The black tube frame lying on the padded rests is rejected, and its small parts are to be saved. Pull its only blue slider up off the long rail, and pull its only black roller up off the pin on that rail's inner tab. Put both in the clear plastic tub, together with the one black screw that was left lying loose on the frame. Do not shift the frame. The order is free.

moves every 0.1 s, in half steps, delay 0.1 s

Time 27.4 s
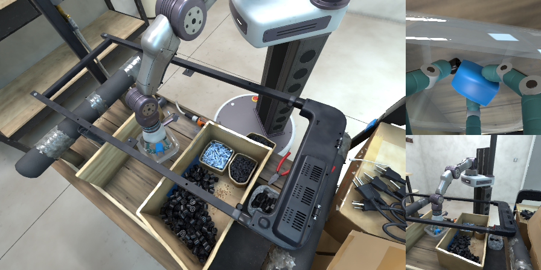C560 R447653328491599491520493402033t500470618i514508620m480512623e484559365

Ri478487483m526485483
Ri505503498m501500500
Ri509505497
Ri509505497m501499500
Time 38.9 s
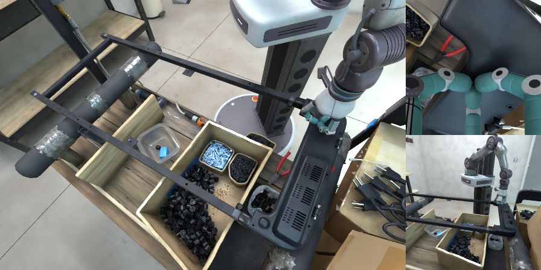C560 R566615320500600500590500456002t500491610i508505610m495503610e555510353

hold
R498494501
R498484501m502499498
R498472501i497498498
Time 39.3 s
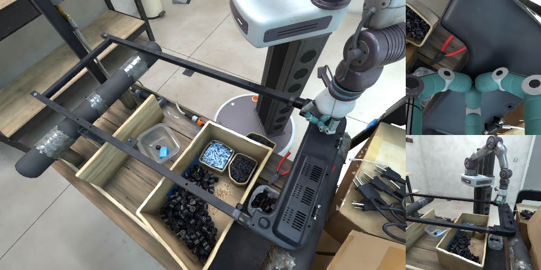C560 R566614320500600500590500456003t500491610i508505611m495503610e555510353

R495464503
R487452504500504500500
R470446507500508500500
R439462511497516499500t500502500i499499500
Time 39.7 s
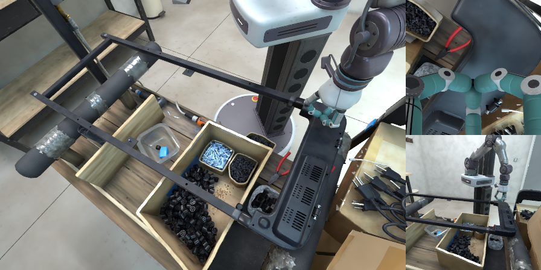C560 R564606321500600500589500454002t500491610i507504610m495503610e554505356

R407486513497524499500
R391502517497528499500m502498498
R388506516497528499500t500502499i498499499m503498497
R389508518496530500500m503497497
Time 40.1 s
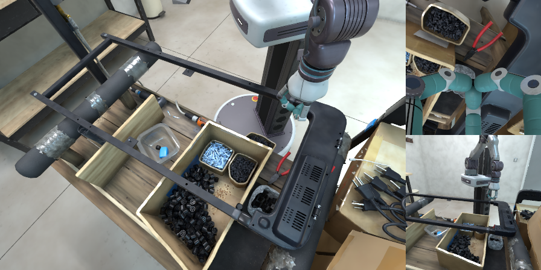C560 R548603323500600498581499442002t500491611i507504611m495503610e543499358

R387510518496530500500i497499498m504497496
R387510518497530499500
R386508517498530501500
R386508517496530502500
